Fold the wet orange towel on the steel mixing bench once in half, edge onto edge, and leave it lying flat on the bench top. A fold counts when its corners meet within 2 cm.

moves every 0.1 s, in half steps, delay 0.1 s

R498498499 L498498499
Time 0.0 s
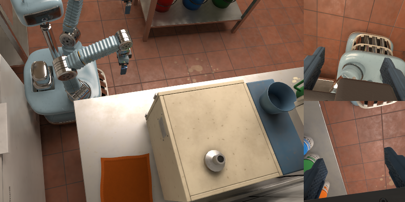C566 R507787414500600500478500598094e439763391 L510787519500600500522500402094e441768522

R498492499 L498492499
R498480499e500484500 L498480499e500484500
R498464499e500466500 L498464499e500466500
R498450499e503454499 L498450499e503454499
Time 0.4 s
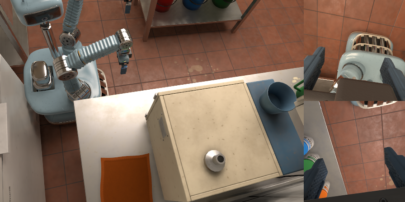C566 R507784414500600500478500598094e439760391 L510784519500600500522500402094e441765522

R500444500e506454497 L500442500e508456498
R500446500e505456498 L500444500e506456497
R497450501e503456499 L498448499e503456499
R497452501e500456500 L498452499e500456500
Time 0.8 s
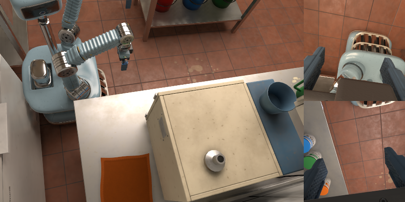C566 R507774414500600500479500598094e440754391 L510775519500600500522500402094e442759522

R498454499e500456500 L497456501e499456502
R498454499e500456500 L498456499e497456501
R498460499e496456500 L498458499e496454503
R497470501e492460502 L498470499e492458502
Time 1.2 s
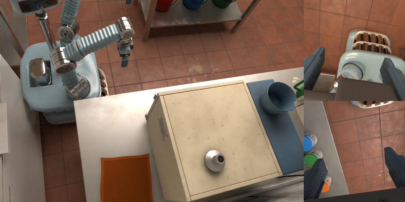C566 R507765414500600500478500598094e440742391 L510765519500600500522500402094e442748522

hold
hold
hold
hold
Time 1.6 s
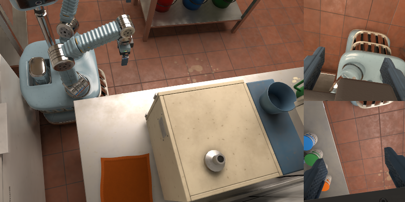C566 R507763414500600500478500598094e439740391 L510764519500600500522500402094e441744522

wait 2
R500498496498498499500
R505498487496494495500
R511498476490486493500e492498507
R516496466485480490500e488498514
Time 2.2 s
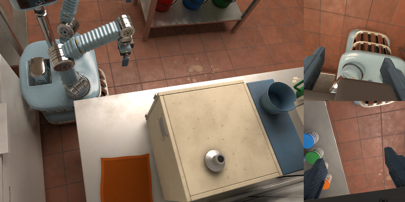C566 R508763413502600498476502597094e439740391 L510764519500600500522500402094e441744522

R520494454480474487500e486500517
R522490442474468486500e483502518
R522484430465462488500e481500522
R518478419459456492500e480500525
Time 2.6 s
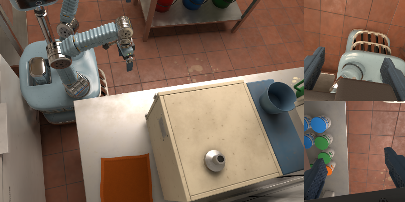C566 R512762403511598484458519589094e436740394 L510764519500600500522500402094e441745522

R514472410452452497500e476500528
R509464403447452501500e475502530
R501454401443452508500e476502532
R491446398439452517500e475504534
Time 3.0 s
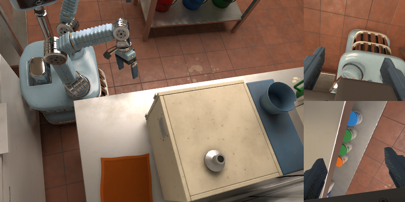C566 R515756383522587456431546556094e431740400 L510764519500600500522500402094e441744522

R482438402435456524500e475506534
R473434406436460531500e477506535
R467430414437464537500e478508533
R462430423442470541500e478508533
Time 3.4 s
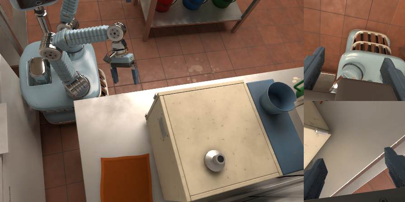C566 R512745366524570432413546517094e427741405 L510764519500600500522500402094e441744522

R460432435448476542500e481508531
R457436445452482542500e482506529
R460444456459486539500e485506524
R465452468466490534500e489506521
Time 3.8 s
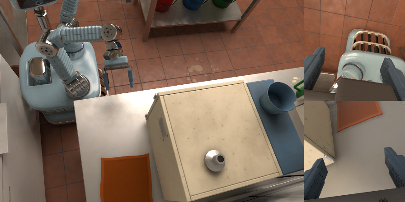C566 R503732353518547414402516488094e422742412 L510764519500600500522500402094e441744522

R472462476474494527500e491506516
R479472484483496518500e496504512
R489486492493498510500
R495494497496500503500
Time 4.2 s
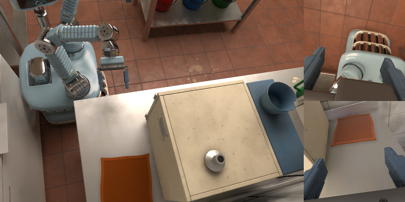C566 R499726349515538409401501484094e421743414 L510764519500600500522500402094e441744522

hold
hold
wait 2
R498496499
R496496498
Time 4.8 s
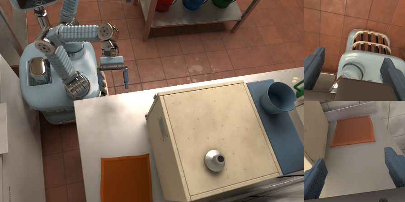C566 R499726349515537408401500484094e421743414 L510764519500600500522500402094e441745522

R496496498
hold
hold
R503506481502500501500
R508514459506502501500
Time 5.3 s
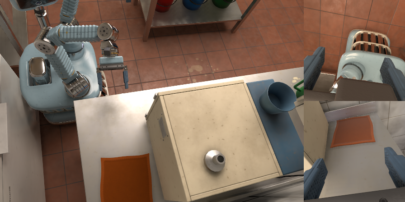C566 R499726349515537408401500484094e421743414 L510764519500600500522500402094e441745522

R515524433509502500500 L498496499
R519532417511502501500
R523540406511502501500
R524542400512502502500
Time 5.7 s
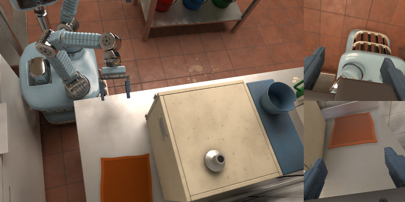C566 R502732336513543411401500485094e426741406 L510764519500600500522500402094e441745522

R525544398512502502500
R526548396512502502500e544492448
R524550400512504499500
R523552401512504499500
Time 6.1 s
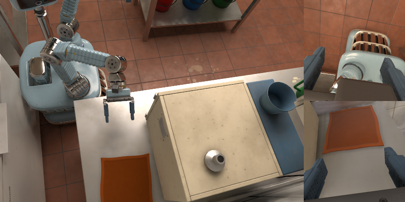C566 R507740318511550414401500487094e432740397 L510763519500600500522500402094e441744522

R523554403511502501500
R523558403511502501500
R521564407511502501500
R519568415511502501500
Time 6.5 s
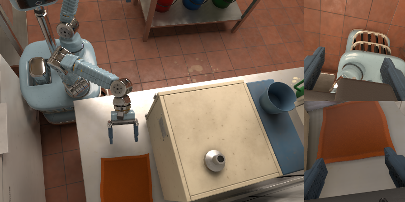C566 R513753295509558419401500489094e444741383 L510763519500600500522500402094e441744522

R516570427509502500500
R512566440507502499500
R507556461504500500500
R502540479504500500500
